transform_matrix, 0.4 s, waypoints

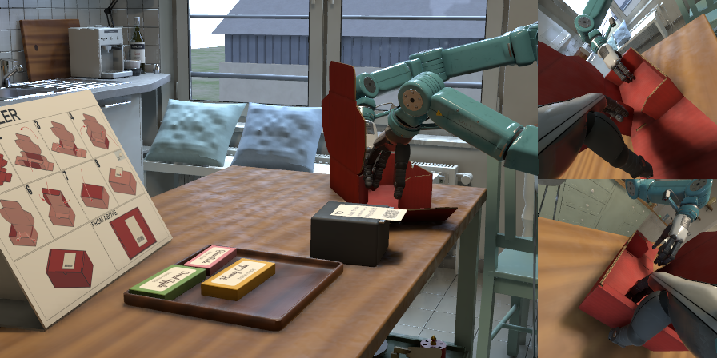R 527 -115 869, 0 -4 -100, 5 100 -4, 52, tips 15 13 125, 21 81 125, 4 79 125. L 542 129 910, 12 3 -99, -28 96 0, 87, tips 15 4 125, 21 -98 125, 4 -97 125. Base. Camera 874 1628 1253, -6 -98 -21, -100 7 0
right matrix: -0.999 0.049 0.000 0.527 0.049 0.998 -0.043 -0.115 -0.002 -0.043 -0.999 0.869; gripper: 0.052; thumb: 0.015 0.013 0.125; index: 0.021 0.081 0.125; middle: 0.004 0.079 0.125
left matrix: -0.952 -0.280 0.123 0.542 -0.278 0.960 0.034 0.129 -0.128 -0.002 -0.992 0.910; gripper: 0.087; thumb: 0.015 0.004 0.125; index: 0.021 -0.098 0.125; middle: 0.004 -0.097 0.125
base: 0.000 0.000 0.000

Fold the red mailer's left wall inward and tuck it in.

right matrix: -0.999 0.049 -0.007 0.526 0.049 0.997 -0.066 -0.117 0.004 -0.066 -0.998 0.859; gripper: 0.053; thumb: 0.016 0.014 0.124; index: 0.021 0.083 0.126; middle: 0.003 0.082 0.125
left matrix: -0.930 -0.347 0.119 0.544 -0.344 0.938 0.045 0.121 -0.128 0.001 -0.992 0.921; gripper: 0.088; thumb: 0.015 0.005 0.124; middle: 0.004 -0.099 0.125
